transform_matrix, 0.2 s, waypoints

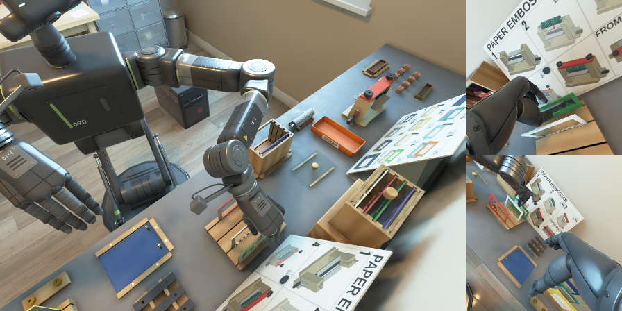R 450 -34 271, 0 0 -100, 85 52 0, 96, tips 15 -12 123, 21 106 124, 4 106 125, -13 107 122, -28 104 102. L 632 282 105, 10 3 -99, -93 -35 -10, 8, tips 15 -30 125, 15 -63 126, 6 -44 74, -10 -40 66, -21 -39 60. Base. Camera 761 134 675, -52 28 -80, 46 89 1
right matrix: -0.519 0.855 -0.001 0.450 0.855 0.519 -0.001 -0.034 0.000 -0.001 -1.000 0.271; gripper: 0.096; thumb: 0.015 -0.012 0.123; index: 0.021 0.106 0.124; middle: 0.004 0.106 0.125; ring: -0.013 0.107 0.122; little: -0.028 0.104 0.102
left matrix: 0.355 -0.930 0.097 0.632 -0.935 -0.353 0.033 0.282 0.003 -0.102 -0.995 0.105; gripper: 0.008; thumb: 0.015 -0.030 0.125; index: 0.015 -0.063 0.126; middle: 0.006 -0.044 0.074; ring: -0.010 -0.040 0.066; little: -0.021 -0.039 0.060
base: 0.000 0.000 0.000

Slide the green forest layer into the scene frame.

right matrix: -0.519 0.855 -0.001 0.450 0.855 0.519 -0.001 -0.034 0.000 -0.002 -1.000 0.271
left matrix: 0.355 -0.930 0.096 0.632 -0.935 -0.353 0.033 0.283 0.003 -0.102 -0.995 0.106; gripper: 0.000; thumb: 0.015 -0.036 0.125; index: 0.015 -0.057 0.126
